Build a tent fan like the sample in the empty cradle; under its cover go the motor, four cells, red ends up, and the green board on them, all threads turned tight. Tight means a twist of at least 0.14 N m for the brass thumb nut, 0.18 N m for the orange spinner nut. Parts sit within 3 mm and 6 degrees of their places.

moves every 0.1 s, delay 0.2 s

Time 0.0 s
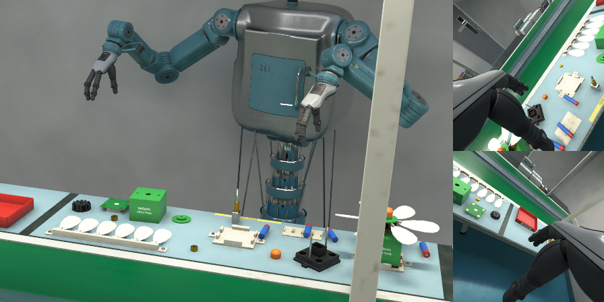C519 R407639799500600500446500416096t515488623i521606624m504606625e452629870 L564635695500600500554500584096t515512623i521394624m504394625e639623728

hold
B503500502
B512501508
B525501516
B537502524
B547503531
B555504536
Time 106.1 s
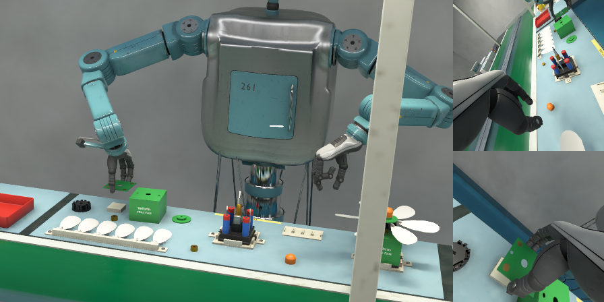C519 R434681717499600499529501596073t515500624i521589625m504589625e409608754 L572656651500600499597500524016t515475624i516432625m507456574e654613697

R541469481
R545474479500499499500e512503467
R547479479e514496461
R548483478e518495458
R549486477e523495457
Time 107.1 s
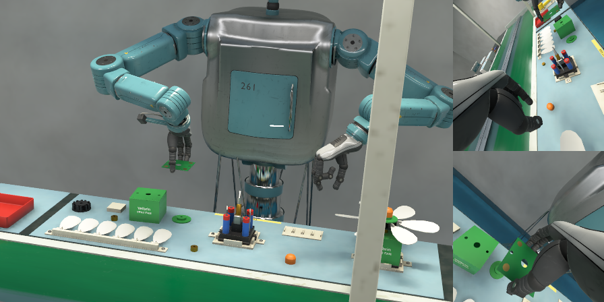C519 R480660693499600500525500597073t515500624i521589625m504589625e428606716 L572656651500600499597500524016t515475624i516432625m507456574e654613697

R550502477500499500500
R551504477
R549506478
R545508479e547500483
R535512483e539500489
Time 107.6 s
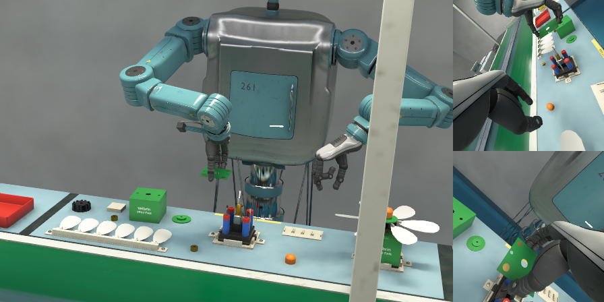C519 R506661680499600501524499597073t515500624i521589625m504589625e452609700 L572656651500600499597500524016t515475624i516432625m507456574e654613697

R523515489
R512521494
R505528497
R501530500
R499527500
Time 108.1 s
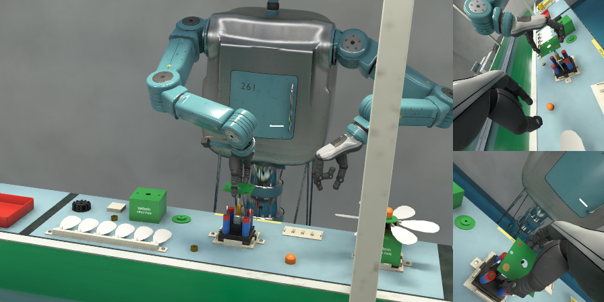C519 R517671674499600501524499597073t515501624i521588625m504589625e466611697 L572656651500600499597500524016t515475624i516432625m507456574e654613697

R500518500t500503500i500497500m500498500
R500508500
Rt500504500i500496500m500495500
Rt500505500i500495500m500495500
Ri500495500m500495500
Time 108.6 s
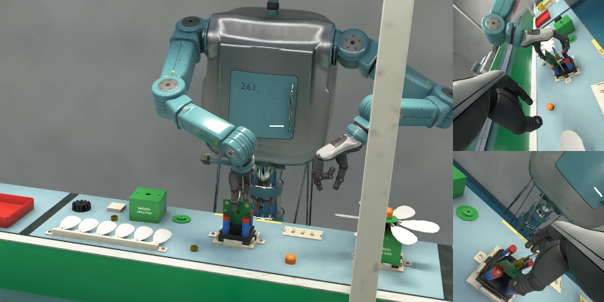C519 R517679674499600500524500597064t515505624i521584625m504586625e468615698 L572656651500600499597500524016t515475624i516432625m507456574e654613697

R500500500t500504500i500495500m500495500
Rt500504500i500495500m500495500
Rt500504500i500495500m500495500
Rt500504500i500495500m500495500
Rt500504500i500495500m500495500
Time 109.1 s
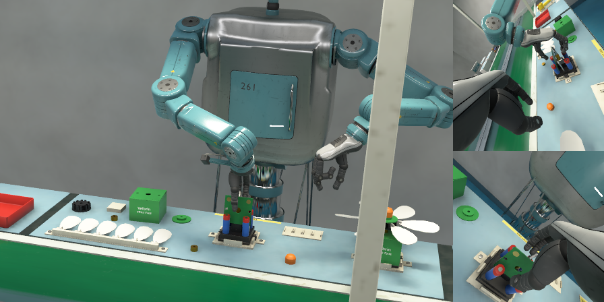C519 R517679674499600500524500597050t515512624i521576625m504578625e468615698 L572656651500600499597500524016t515475624i516432625m507456574e654613697

Rt500505500i500495500m500495500
Rt500505500i500495500m500495500
Rt500505500i500495500m500495500
Rt500505500i500495500m500495500
Rt500505500i500495500m500495500
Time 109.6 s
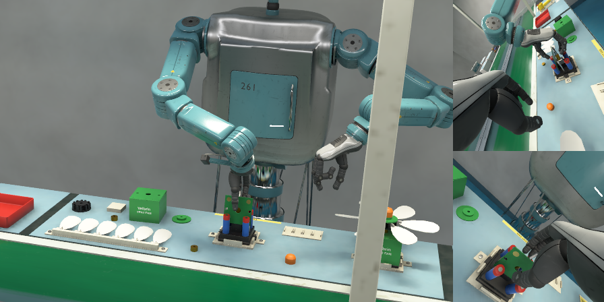C519 R517679674499600500524500597036t515518625i521568625m504570625e468615698 L572656651500600499597500524016t515475624i516432625m507456574e654613697

Rt500505500i500495500m500495500
Rt500505500i500495500m500495500
Rt500505500i500495500m500495500
Rt500505500i500494500m500495500
Rt499506500i500494500m500495500
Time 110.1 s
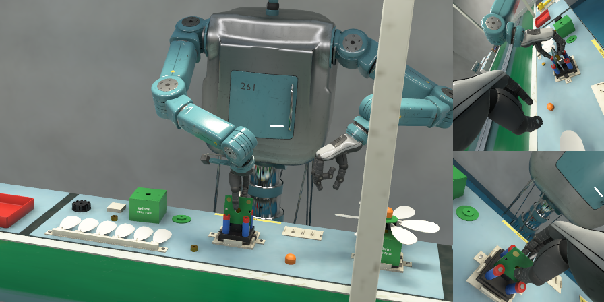C519 R517679674499600500524500597021t516525625i521561626m504562626e468615698 L572656651500600499597500524016t515475624i516432625m507456574e654613697

Rt499506500i500494500m500494500
Rt500506500i500494500m500494500
Rt500506500i500494500m500500499
Rt500502499i500497499m500499499
Rt500504498i499497498m500498499
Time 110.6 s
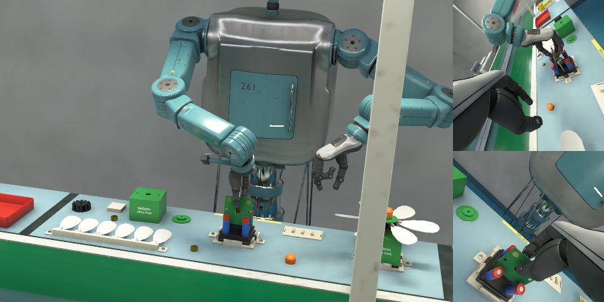C519 R517679675499600500524500597007t515532625i521553626m504556626e468615698 L572656651500600499597500524016t515475624i516432625m507456574e654613697

hold
Rt501506499i500501500m500495499
hold
Rm500496499
Rt500502499i500502500m500498499
Rt500500499i500501500m500500499
Rt500499500i500502501m500501500
Rt500498500i500503501m500503500
Rt500498500i500504501m500503500
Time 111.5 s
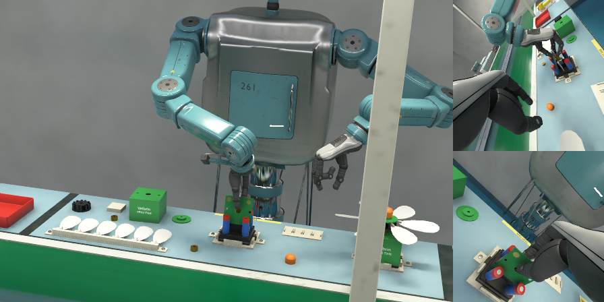C519 R517679675499600500524500597005t514531624i521547624m504556626e468615698 L572656651500600499597500524016t515475624i516432625m507456574e654613697

Rt500496500i500505501m500504500
Rt500492500i500516500m500509500
Rt501491500i500527500m500511500
Rt501495500i500528497
Rt501499500i501514499m500504500
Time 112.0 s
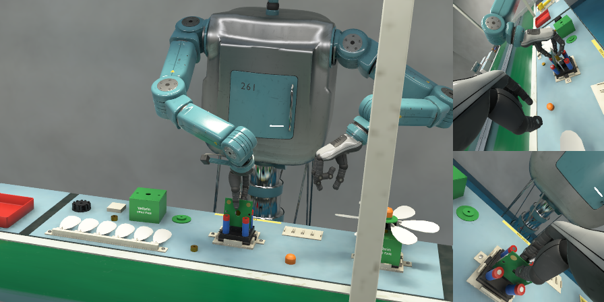C519 R517679674499600500524500597024t514524624i520560625m504566626e468615698 L572656651500600499597500524016t515475624i516432625m507456574e654613697

Rt500502500i501500501
Ri500494502
Ri500495501
hold
hold
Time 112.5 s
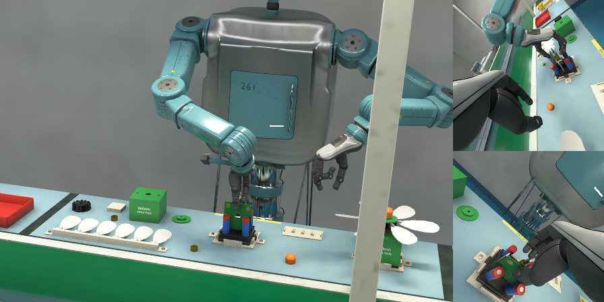C519 R517679674499600500524500597032t515523625i521570626m504570626e468615698 L572656651500600499597500524016t515475624i516432625m507456574e654613697

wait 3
R500494500t500502500
R500485500
R500477500499500498500
R500475501498499496500
R499480501495499490500
